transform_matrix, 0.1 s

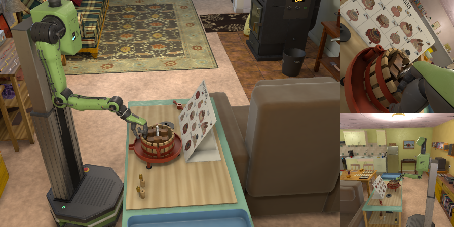R 509 -189 145, 16 -26 -95, 95 29 8, 8, tips 15 30 124, 15 63 125, 7 43 69, -10 41 64. Base. Camera 990 -1576 1292, -19 80 -57, 98 22 -1
matrix: -0.260 0.952 0.163 0.509 0.920 0.295 -0.257 -0.189 -0.293 0.083 -0.953 0.145; gripper: 0.008; thumb: 0.015 0.030 0.124; index: 0.015 0.063 0.125; middle: 0.007 0.043 0.069; ring: -0.010 0.041 0.064
base: 0.000 0.000 0.000

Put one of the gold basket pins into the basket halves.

matrix: -0.260 0.952 0.163 0.509 0.920 0.296 -0.256 -0.189 -0.292 0.083 -0.953 0.152; gripper: 0.009; thumb: 0.015 0.029 0.124; index: 0.015 0.064 0.125; middle: 0.007 0.043 0.071; ring: -0.010 0.041 0.065
